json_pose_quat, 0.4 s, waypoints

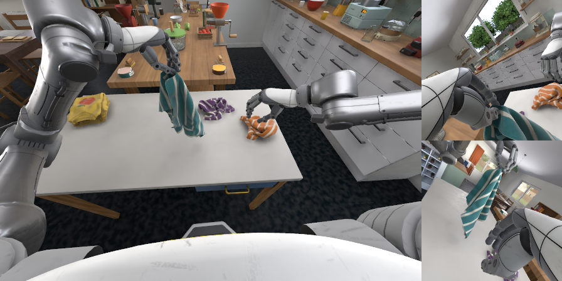R 501 -208 1043, 17 30 -94, 49 80 34, 27, tips 15 29 134, 25 72 136, 7 73 135, -11 73 131. L 565 72 1201, 27 -32 -91, -57 70 -42, 0, tips 18 -48 132, 25 -62 135, 6 -60 134, -11 -57 131. Base. Camera 129 -7 1412, 60 -5 -80, -9 -100 0
{"right": {"position": [0.501, -0.208, 1.043], "rotation": [0.044, 0.264, 0.949, 0.169], "gripper": 0.027, "thumb": [0.015, 0.029, 0.134], "index": [0.025, 0.072, 0.136], "middle": [0.007, 0.073, 0.135], "ring": [-0.011, 0.073, 0.131]}, "left": {"position": [0.565, 0.072, 1.201], "rotation": [0.074, -0.328, 0.920, -0.201], "gripper": 0.000, "thumb": [0.018, -0.048, 0.132], "index": [0.025, -0.062, 0.135], "middle": [0.006, -0.060, 0.134], "ring": [-0.011, -0.057, 0.131]}, "base": [0.000, 0.000, 0.000]}

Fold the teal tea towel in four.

{"right": {"position": [0.510, -0.191, 1.039], "rotation": [-0.018, 0.323, 0.921, 0.216], "gripper": 0.056, "thumb": [0.013, 0.014, 0.134], "index": [0.025, 0.088, 0.136], "middle": [0.007, 0.088, 0.135], "ring": [-0.011, 0.089, 0.131]}, "left": {"position": [0.567, 0.076, 1.216], "thumb": [0.019, -0.060, 0.127], "index": [0.023, -0.052, 0.131], "middle": [0.006, -0.058, 0.133]}}
